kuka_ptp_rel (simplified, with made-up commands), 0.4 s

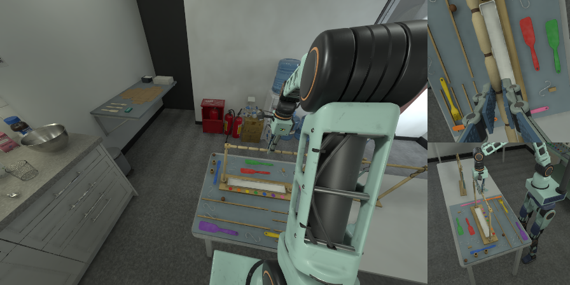R joints -10 25 -18 97 8 60 80, 523 -33 1118, 0 -1 -100, 100 0 0, 12. Torso joints 456. Base. Camera 3 150 1599, 73 13 -67, 17 -98 0

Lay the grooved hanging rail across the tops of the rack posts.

PTP_REL {A1 0.23, A2 0.98, A3 0.29, A4 -1.70, A5 0.54, A6 0.97, A7 0.03}
GRIP(0.0)
